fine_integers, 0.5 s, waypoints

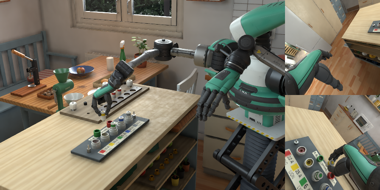R 590 -367 119, -1 0 -100, 81 -59 -1, 14, tips 15 31 124, 24 59 126, 6 61 125, -10 43 56, -22 42 51. L 443 170 298, 0 0 -100, -100 0 0, 96, tips 15 12 123, 21 -106 124, 4 -106 125, -13 -107 122, -28 -104 102. Base. Camera 1123 884 747, -47 -80 -38, -86 52 -2
59004,-36686,11880,-27955,-14245,75,1444,1495,3070,12436,2375,5917,12574,594,6110,12515,-1015,4340,5581,-2188,4190,5097,44302,17049,29786,-22219,22207,9,9600,1507,1200,12308,2107,-10565,12424,401,-10619,12530,-1251,-10690,12154,-2811,-10438,10221,0,0,0

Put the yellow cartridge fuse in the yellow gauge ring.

61501,-30682,10091,-27243,-15600,9,43,1689,4274,12125,2309,5223,12353,563,5557,12306,-1028,4369,5559,-2138,4169,5126,44317,17070,29777,-22223,22214,1,9600,1507,1200,12308,2107,-10565,12424,401,-10619,12530,-1251,-10690,12154,-2811,-10438,10221,-1,-7,0
